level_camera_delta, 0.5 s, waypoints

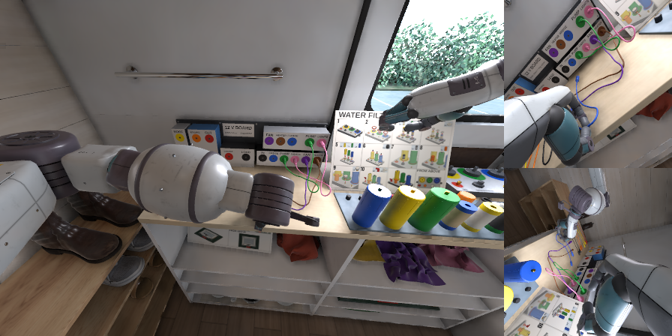R 376 170 416, 6 77 64, -100 1 8, 13, tips 24 35 133, 26 82 135, 8 54 93. L 20 449 338, -20 98 2, -8 1 -100, 0, tips 24 -50 133, 28 -67 134, 9 -56 78. Base. Head 0 35. Camera 453, 0 58 81, 100 0 0

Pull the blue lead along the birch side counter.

R500500500500500500501t500499500i500500500m500500500 L500493501500500500509t500515500i498486501m500501510 B500500500
